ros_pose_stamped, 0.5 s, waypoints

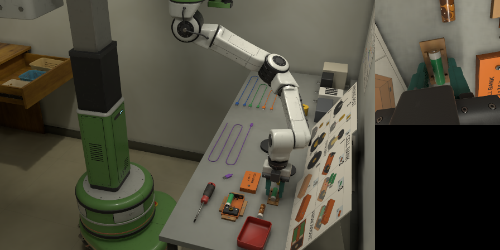R 737 -291 26, 0 0 -100, -100 5 0, 36. Base. Camera 774 -1530 1008, -24 83 -50, 96 28 -1
pose: {position: {x: 0.7371, y: -0.2914, z: 0.0257}, orientation: {x: -0.689, y: 0.725, z: 0.000, w: 0.001}}
gripper: {position: 0.0357}
base: {forward: 0.0000, left: 0.0000, turn_left: 0.000}

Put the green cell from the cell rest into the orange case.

pose: {position: {x: 0.7370, y: -0.2915, z: 0.0229}, orientation: {x: -0.689, y: 0.725, z: -0.001, w: 0.001}}
gripper: {position: 0.0000}
base: {forward: 0.0000, left: -0.0001, turn_left: 0.000}
